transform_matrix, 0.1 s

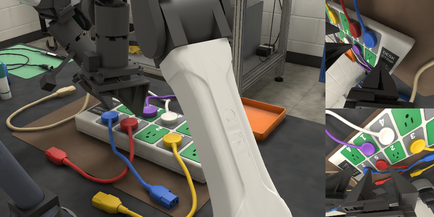R 286 84 83, -10 6 -99, -37 -93 -2, 49. L 309 180 50, 26 -54 -80, 0 83 -56, 0. Camera -189 -368 419, 69 55 -47, 61 -79 -4
right matrix: 0.923 -0.372 -0.095 0.286 -0.368 -0.928 0.055 0.084 -0.109 -0.016 -0.994 0.083; gripper: 0.049
left matrix: -0.966 -0.003 0.259 0.309 -0.148 0.825 -0.545 0.180 -0.212 -0.565 -0.798 0.050; gripper: 0.000

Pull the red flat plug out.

right matrix: 0.966 -0.229 -0.123 0.283 -0.227 -0.973 0.031 0.088 -0.127 -0.002 -0.992 0.079
left matrix: -0.966 -0.003 0.259 0.309 -0.148 0.826 -0.544 0.180 -0.212 -0.564 -0.798 0.050
